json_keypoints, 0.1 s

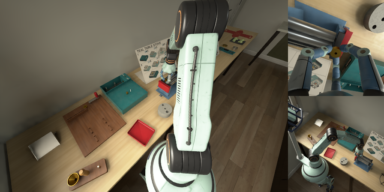R 344 -375 156, -1 0 -100, 18 98 -1, 22, tips 0 -19 145, 17 9 145, -16 10 145. Base. Camera 25 158 700, 46 -43 -78, -69 -73 0
{"arm": {"points": [345.6, -374.2, 276.2, 340.6, -395.2, 156.3, 348.0, -353.9, 156.1], "thumb": [0.0, -18.7, 145.4], "index": [16.9, 8.8, 144.8], "middle": [-16.5, 9.6, 145.2]}, "base": [0.0, 0.0, 0.000]}

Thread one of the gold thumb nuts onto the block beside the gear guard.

{"arm": {"points": [345.6, -374.2, 273.2, 341.9, -388.1, 153.2, 346.7, -361.1, 153.1], "thumb": [0.5, -10.2, 141.7], "index": [7.6, 2.4, 139.9], "middle": [-8.0, 4.0, 141.2]}}
